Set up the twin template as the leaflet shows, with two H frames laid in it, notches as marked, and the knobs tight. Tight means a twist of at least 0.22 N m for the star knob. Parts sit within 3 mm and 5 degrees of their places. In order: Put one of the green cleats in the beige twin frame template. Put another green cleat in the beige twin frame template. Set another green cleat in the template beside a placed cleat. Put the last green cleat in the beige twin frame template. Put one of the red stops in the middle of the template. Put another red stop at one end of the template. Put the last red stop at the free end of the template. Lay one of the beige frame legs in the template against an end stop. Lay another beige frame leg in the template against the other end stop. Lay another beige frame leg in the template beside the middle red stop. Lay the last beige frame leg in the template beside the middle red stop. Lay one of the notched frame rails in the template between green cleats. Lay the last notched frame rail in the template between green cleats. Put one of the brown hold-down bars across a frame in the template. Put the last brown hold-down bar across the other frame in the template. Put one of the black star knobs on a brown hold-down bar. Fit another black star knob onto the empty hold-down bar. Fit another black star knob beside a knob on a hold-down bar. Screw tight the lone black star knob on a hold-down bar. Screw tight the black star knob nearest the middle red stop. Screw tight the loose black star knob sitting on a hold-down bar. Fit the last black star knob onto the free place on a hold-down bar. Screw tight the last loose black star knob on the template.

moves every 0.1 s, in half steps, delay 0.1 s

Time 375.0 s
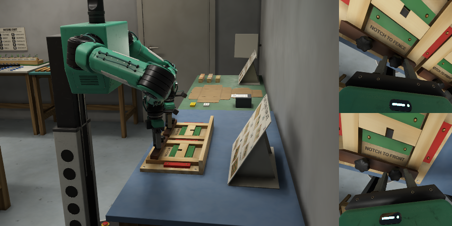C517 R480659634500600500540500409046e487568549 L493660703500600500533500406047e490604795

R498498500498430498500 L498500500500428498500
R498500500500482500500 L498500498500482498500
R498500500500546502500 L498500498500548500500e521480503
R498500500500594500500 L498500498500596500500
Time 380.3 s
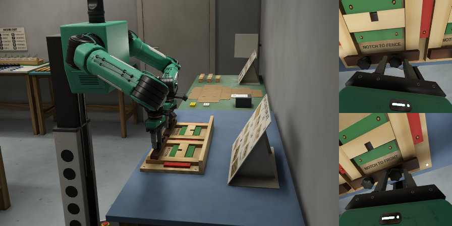C517 R480660634500600500475500403046e482577546 L493660703500600500468500405046e495598795

R498498500500378500500 L498500500500380500500
R498498500500378500500e534442526 L498500498500380500500
R498498500500388500476 L498498498500386500476
R498500500498430498500 L498498500500428500500
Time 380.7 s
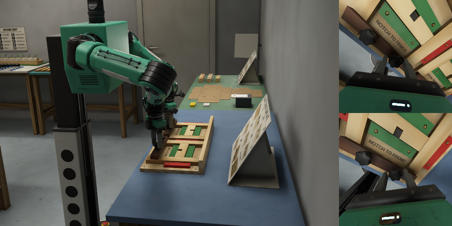C517 R480660634500600501559500419042e489566550 L493660703500600500552501415046e488606795

R498500498498482500500 L498500500500482498500
R498500498500546500500 L498500498500548498500e518482501
R498500498500596500500 L498500498500596498500
R498500498500620500500e470552474 L498500498500618498500
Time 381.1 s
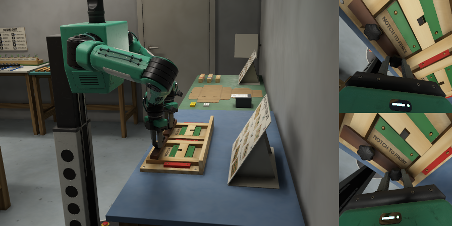C517 R480660634500600500557500418033e490563552 L493660703500600501550501414034e487608795

R498500498500622500500 L498500498500622500500
R498500498502622500500 L498500498500622500500e534462499
R498500498502622500500 L498500498500622500500
R498500498502624500500 L498500498500622500500
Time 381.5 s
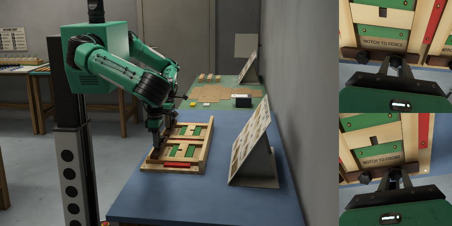C517 R480660634500600500473500404033e484574547 L493660703500600501465501406034e494600795

R498500498502624500500e463548483 L498500498500622500500e534460495
R498500498502624500500 L498500498500622500500
R498500498504624499500 L498500498500622500500
R498500498504624499500 L498500498500622500500
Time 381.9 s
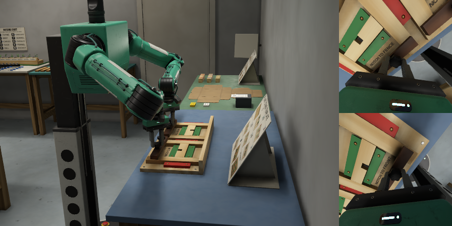C517 R480660635500600499408499461033e477585544 L493660703500600500405500468034e500592794

R497500496504622499500e462542491 L498500498500622500500e529462490
R497500496502624498500 L498500498500624500500
R497500496502622498500 L498500498500622500500
R497500496502622498500 L498500498500620500500e526462486
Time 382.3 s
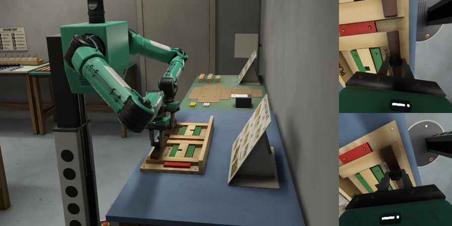C517 R480660635499600500412500547033e469595543 L493660703500600500416500554034e506585792

R497500496502622498500 L498500498500620500500
R497500496502622498500 L498500498500622500500
R497500496502624498500e460542504 L496500499500624500500e529456478
R497500496502622498500 L496500499500622500500
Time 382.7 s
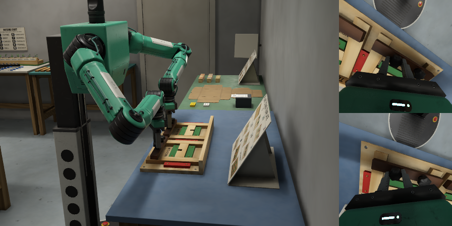C517 R480660635499600500480500598033e461605544 L493660703500600500488500599034e511577789

R497500496502622498500 L496500499500620500500
R497500496502622498500 L496500499500620500500
R497500496502614498500 L496500501500612500500
R497500496502574498500 L496500501500574500500
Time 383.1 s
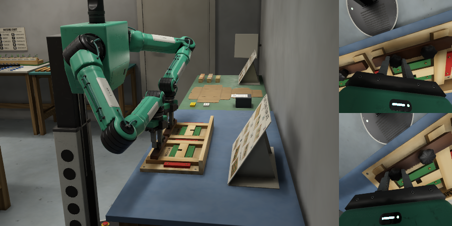C517 R480660635499600500563501578033e453614546 L493660703500600500569500573034e517568784

R497500496500530498500 L496500501500528500500
hold
hold
R498498500500500500500 L498498500500500500500
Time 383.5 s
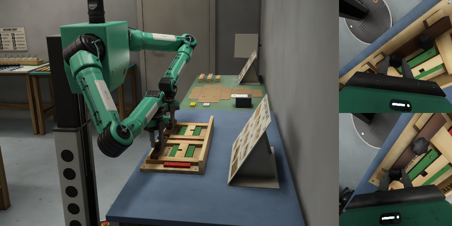C517 R480660635499600500579501562033e449618548 L493660703500600500583500556034e519564781

hold
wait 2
R498500498500496498514 L498500500500496500514
R497500496500486498512 L496500501500486500512
R497500496500446498500 L496500499500448500500
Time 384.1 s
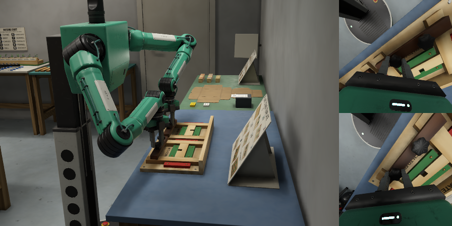C517 R480660635499600500578501562035e449618548 L493660703500600500583500556035e519564782

R496500499500404500500 L498498498500406500500
R498498500500384500500 L500500500500382500500
R500498500500380500500 L500500500500378498500
R498498500500378500500 L498500500500378498500
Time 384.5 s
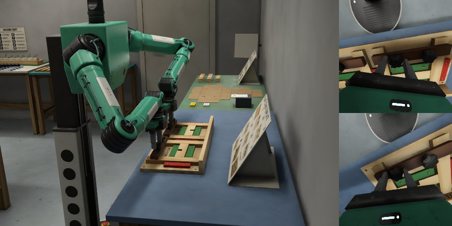C517 R480660634500600500532500595045e454612545 L493660703500600500539500592046e515571786

R498498500500378500500e543450488 L496498501500378500500
R498498500500378500500 L498498500500378500500
R500498500500378500500 L498500500500378500500e478534513
R498498500500380500500 L498500500500380500500
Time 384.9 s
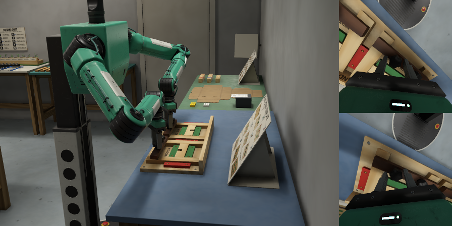C517 R480660634500600500446500584045e463602543 L493660703500600500452500588046e509580790

R498498500500380500500 L500498498500380500500
R498498500500378500500e538448501 L498498500500378500500
R498498500498378500500 L498500500500378500500
R498498500498378500500 L498500500500380500500
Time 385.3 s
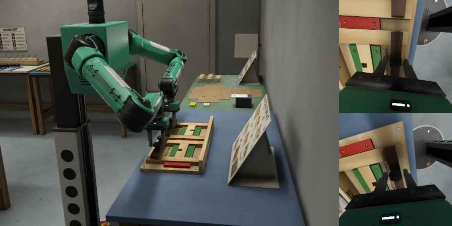C517 R480660634500600500401500512045e470593543 L493660703500600500402500519046e504588793

R498500502500378500500 L498500500500378500500
R498498500500380500500 L498498500500378500500e474532504
R498498500500380500500 L498498498500380500500
R498498500498378500500e538446515 L498498498500378500500
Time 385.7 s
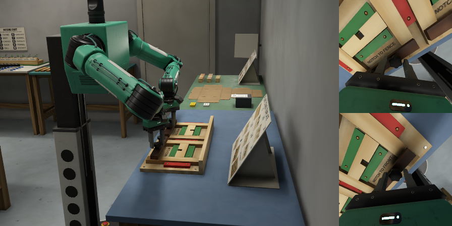C517 R480660634500600500428500431045e478583544 L493660703500600500423500436046e497595795

R498498500498380500500 L498500500500380500500
R498498500500378500500 L498500500500380498500
R498498500500378500500 L498498500500380500500e471534498
R498498500498378498500e536444527 L498498498500378500500
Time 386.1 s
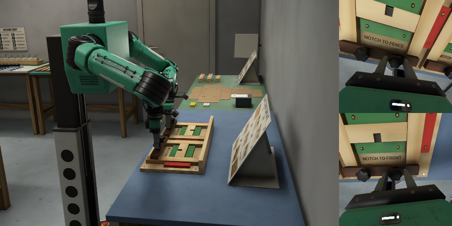C517 R480660634500600500508500400045e485572547 L493661703500600500500500400046e491603795

R498498500498386498476 L498498498500386500476
R498498500500430500500 L498500500500430500500
R498500500500484500500 L498500500500482498500
R498500500500548502500 L500500498500546498500
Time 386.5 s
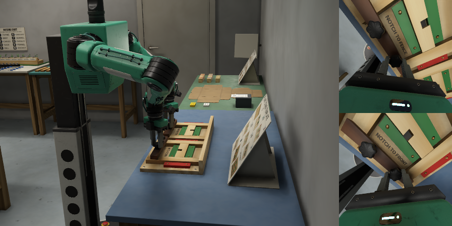C517 R480660634500600500574500432034e491562552 L493660703499600500568500427034e485609795

R498500500500594502500e477540477 L500500498500596498500e533468503
R498500500502618502500 L500500498500618498500
R498500498502624502500 L500500498500624498500
R498500498502624500500 L500500498500626498500
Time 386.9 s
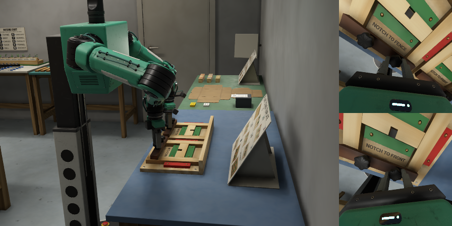C517 R480660634500600500528499404034e487570549 L493660703500600501521501402034e490605795

R498500498502622500500e465548479 L498500498500624498500e534458499
R498500498504622499500 L498500498498624498500
R498500498504622499500 L498500498498622498500
R498500498504622499500 L498500498498622500500
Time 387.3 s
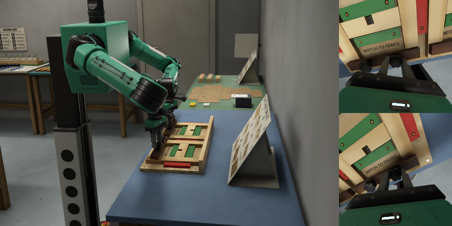C517 R480660635500600499443499418034e480581545 L493660703500600501437500423034e497597794

R498500498504622497500e462544485 L498500498500622500500e531462494
R497500496504622497500 L498500498500622500500
R497500496504622497500 L498500498500624500500
R497500496502622498500 L498500498500622500500
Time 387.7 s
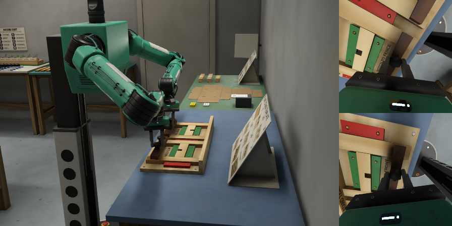C517 R480660635499600499400499493034e473591543 L493660703500600501400500500034e503589793

R497500496502624498500e463544497 L498500498500622500500e529458488
R497500496500624498500 L498500498500622500500
R497500496500622498500 L496500499500622500500
R497500496500622498500 L496500499500622500500
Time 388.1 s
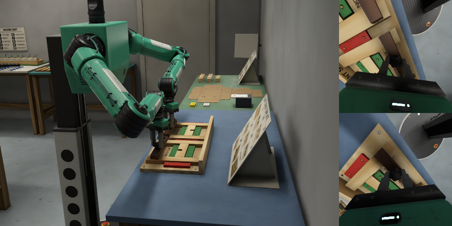C517 R480660635499600500432499573034e465600543 L493660703500600500437500578034e508581791

R495500497500620498500 L496500499500622500500e529456478
R495500497500620500500 L496500499500620500500
R495500497500622500500e461540512 L496500499500620500500
R495500497500622500500 L496500501500622500500
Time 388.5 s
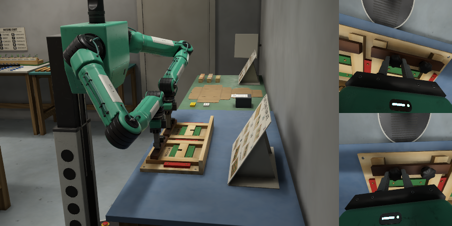C517 R480660635500600500513500599034e456610545 L493660703500600500521500598034e514572787

R495500497500614500500 L496500501502614500500
R495500497500572500500 L496500501502572500500
R495500497500528500500 L496500501500528500500
hold
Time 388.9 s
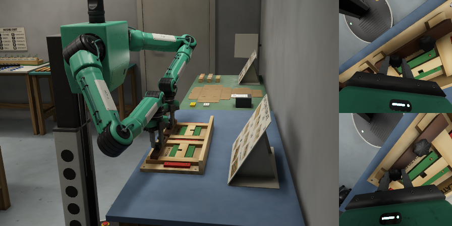C517 R480660635500600500577500563034e449618548 L493660703500600500582500557034e519564782

hold
R498498500500500500500 L498498500500500500500
hold
hold
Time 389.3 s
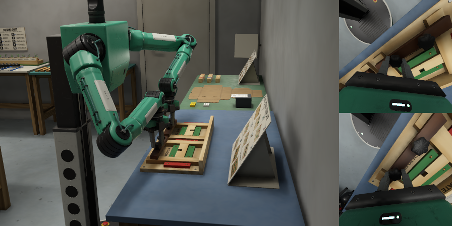C517 R480660635500600500579500561034e448618548 L493660703500600500584500555034e519564782

hold
R496500499500496500515 L496500501500496500514
R495500497500486500512 L496500501500486500512
R495500497500452500500 L498500500500448500500
R498498498500414500500 L498498498500410500500
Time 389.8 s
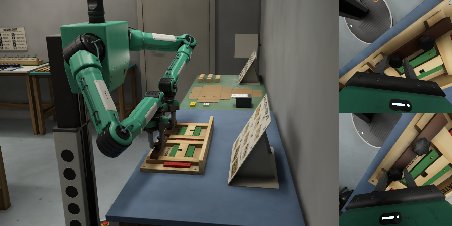C517 R480660634500600500577500564046e448618548 L493661703500600500581500558046e518565782

R500498500500396500500 L498500500500390500500
R500498502500392500500 L498500500500386500500
R498500502500394500500 L500498500500386500500
R498500500500392500500e539456488 L498498500500386500500
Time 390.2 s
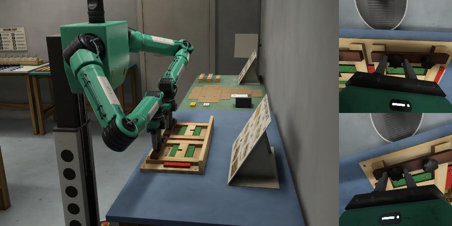C517 R480660634500600500518500598046e455611545 L493661703500600500521500598046e513573787

R498498498500390500500 L498500500500386500500
R498498498500392500500 L498500500500386500500e477534511
R498498500500392500500 L498498498500384500500
R498498500500392500500 L498498498500384500500
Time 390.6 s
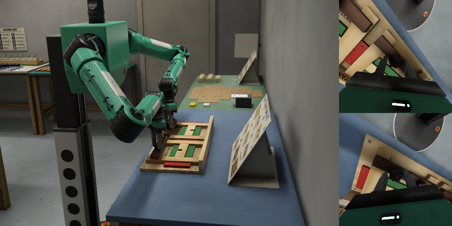C517 R480660634500600500443500582046e463602543 L493661703500600500442500582046e508581791

R498498500500392500500 L498500500500386500500
R498498500500392500500e535456503 L498500500500386500500
R498498502500392500500 L498498500500386500500
R498498500500392500500 L498498500500394500476e480526503
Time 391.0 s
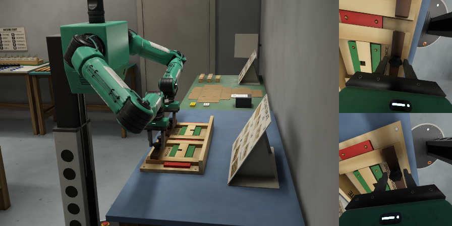C517 R480660634500600500402500518046e469594543 L493661703500600500401500512046e502589793

R498498500498392500500 L498500500500432500500
R498498500498400500476 L498500498500482500500
R498498500500438500500 L498500498500536500500
R498498500502486500500 L498500498500576500500
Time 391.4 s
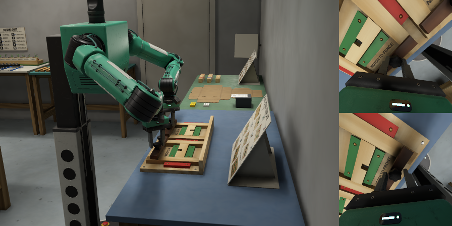C517 R480660634500600500417500444039e476585544 L493661703500600500407500463035e500593794

R496498499500546500500e489514495 L498500498500596500500
R496498499502592500500 L498500500500598498500
R496498499502616500500 L498500500500598498500
R498500498502620500500e465544493 L498500500500596498500e525466488
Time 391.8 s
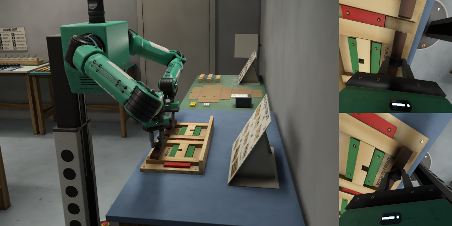C517 R480660634500600500407500464033e474588543 L493661703500600500403500524035e503588793

R498498498502620500500 L498500500500582498500
R498498498502616500500 L498500500500568498500
R498498498502598500500 L498500500500562498500
R498500498502578500500 L498500500500562498500
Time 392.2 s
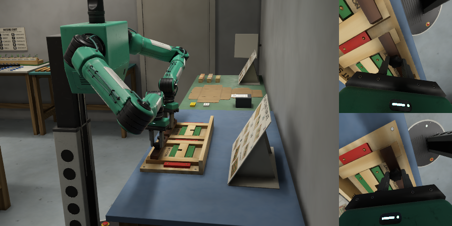C517 R480660634500600500411500546033e467597543 L493661703500600500434500575035e508582791

R498500498502566500500 L498500500500562498500
R498500498502566498500e480518499 L498500500500562498500
R497500496502566500500 L498500498500562498500
R498498500500490500500 L498498500500490500500
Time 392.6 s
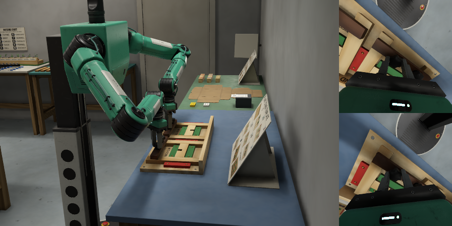C517 R480660635500600500445500583033e463602543 L493661703500600500473500596035e511578789

hold
hold
hold
hold
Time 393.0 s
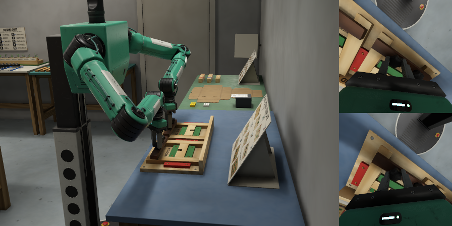C517 R480660635500600500441500581033e463602543 L493661703500600500470500595035e510579790

R498498498500504500500 L498498498500534500500
R498498498500510500500 L498498498500564500500
L498498500500550500500
hold
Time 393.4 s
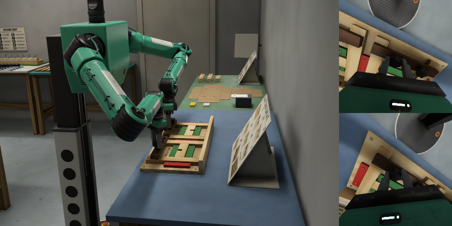C517 R480660635500600500444500583033e463602543 L493661703500600501496499600035e511577788

hold
hold
R498498500500512500500 L498498500500516500500
R498498500500518500500 L498498500500528500500
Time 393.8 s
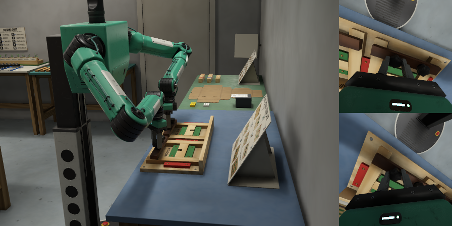C517 R480660635500600500444500583033e463602543 L493661703500600501500499600035e512576788

R498498500500514500500 L498498500500522500500
L498498498500510500500
hold
hold
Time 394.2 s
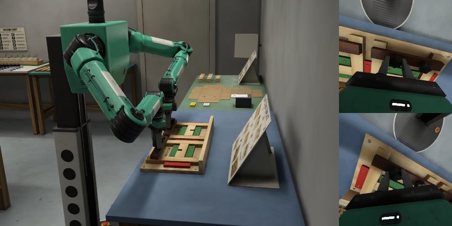C517 R480660635500600500450500587033e462603544 L493661703500600501512499599035e513575788

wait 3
R498498502
hold
hold
L498498498498526500500
L498498498498552500500e514476488
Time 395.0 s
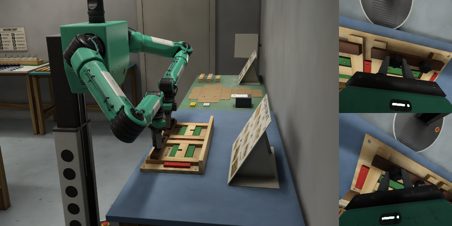C517 R480660635500600500451500587033e462603544 L493661703500600501514499599035e513575787

R498498500500500500500 L498498500500496500500
hold
hold
hold
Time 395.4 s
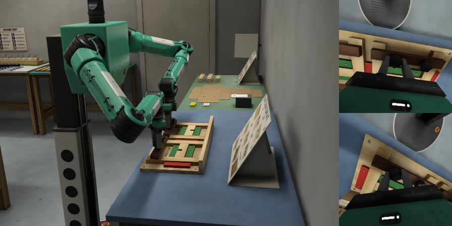C517 R480660635500600500451500587033e462603544 L493661703500600501518499598035e513574787

hold
L498498500500504500500
L498498500500508500500
L498498500500508500500
hold
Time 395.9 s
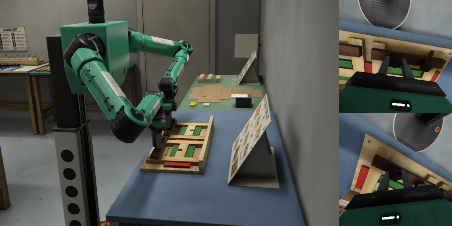C517 R480660635499600500451500587033e462603544 L493661703499600501519499598035e514574787

hold
R498498500500500500515 L498498500500504500514
R498498500500500500513 L498498500500504500513
hold
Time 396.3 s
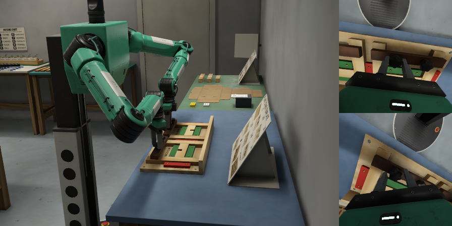C517 R480660635499600500451500587048e462603544 L493661703499600501521499598047e514574787

hold
R498490498 L498490500
R500476498 L500476502
R508456485 L510456511
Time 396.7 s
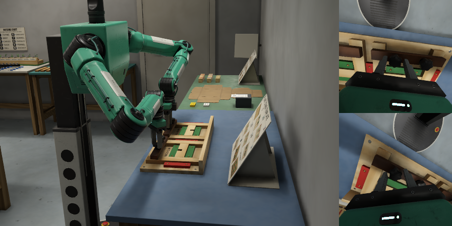C517 R480659634499600500451500587046e462603543 L493659703499600501522499598048e514573787

R521438465 L528436526
R536438438500500500513 L549436548500498498513
R551454414 L572452565
R557474403 L581474573500500500500
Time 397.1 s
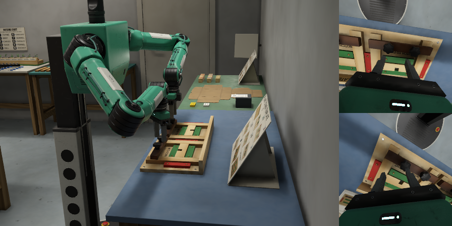C517 R486647625500600500451500587059e461595537 L501648710500600500521500598061e510564795

R556488407 L579488572
R542496427 L560496554
R526500456 L535498533
R511500480 L516500514500500498500
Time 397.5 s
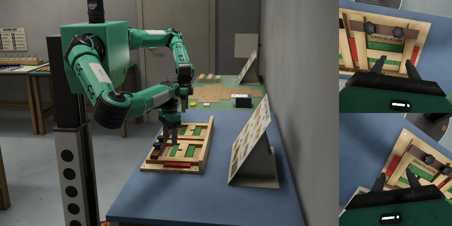C517 R496645608499600500451499587059e452585527 L516645723500600500521500598061e500557807

L503500504
L498498500
R498498500 L496498501500500500500
hold
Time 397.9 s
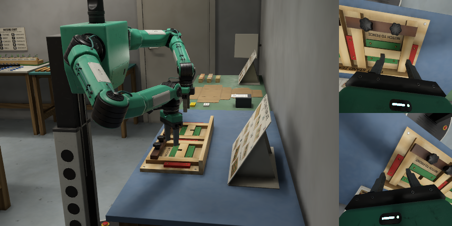C517 R497645607499600500451499587059e451584526 L517645724500600500521500598061e498557809

hold
hold
hold
hold
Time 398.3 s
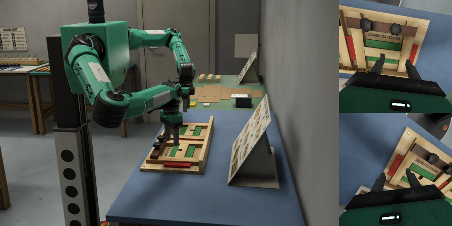C517 R497645607499600500451500587059e451584526 L517646724500600500521500598061e498557809

hold
hold
hold
hold
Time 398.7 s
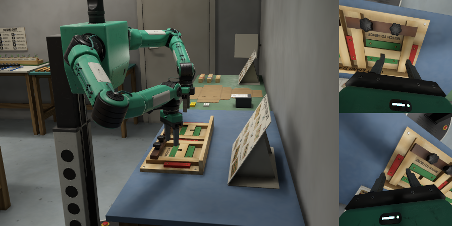C517 R497645607499600500451500587059e451584526 L517646724500600500521500598061e498557809

done
